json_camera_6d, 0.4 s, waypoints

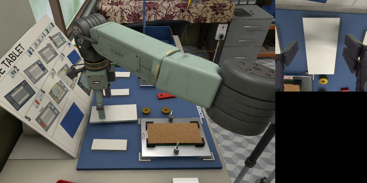R -109 41 646, 1 77 64, -5 -64 77, 84. Camera 1333, -1 -77 -64
{"arm": {"position": [-0.109, 0.041, 0.646], "rotation": [-0.999, 0.044, -0.032, -0.053, -0.640, 0.767], "gripper": 0.084}}

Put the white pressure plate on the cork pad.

{"arm": {"position": [-0.109, 0.061, 0.663], "rotation": [-0.999, 0.043, -0.033, -0.053, -0.640, 0.767], "gripper": 0.084}}
